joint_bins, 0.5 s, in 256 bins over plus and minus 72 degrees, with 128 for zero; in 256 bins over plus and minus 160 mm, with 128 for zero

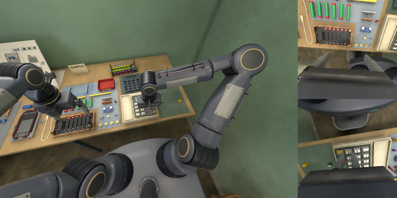R joints 22 41 73 123 -53 75 -95, 311 -70 67, 0 0 -100, 6 100 0, 20. L joints -28 -11 -19 115 -24 80 15, 301 265 178, 0 0 -100, 0 -100 0, 110. Torso joints 408. Base. Head -12 57. Camera 40 -13 607, 53 -11 -84, -20 -98 0

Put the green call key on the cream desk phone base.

143 113 111 121 135 117 181 47 128 128 128 128 128 128 128 255 128 128 128 128 128 128
